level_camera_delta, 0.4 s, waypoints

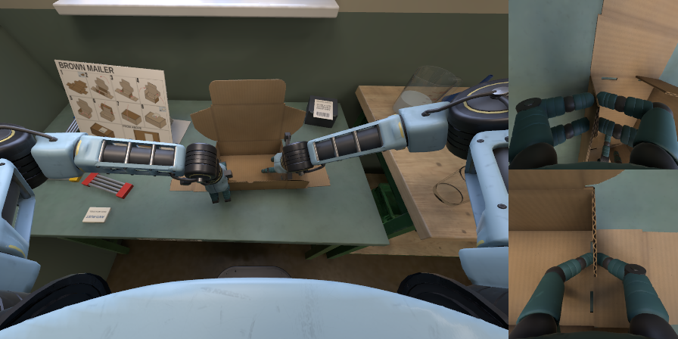R 102 556 376, -3 87 48, 100 1 5, 0, tips 19 -4 130, 19 8 130, -19 69 130, -19 -68 132. L -105 537 283, 4 97 25, -17 -24 95, 1, tips 19 10 105, 19 -7 103, -19 -11 104, -19 11 104. Base. Head 0 57. Camera 579, 0 84 54, 100 0 0

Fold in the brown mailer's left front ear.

R501510501499501499500t499524485i500462469m500499501r500497498 L509503496500513500499t500496499i500504500m500504500r500497500 B500500500 E500500
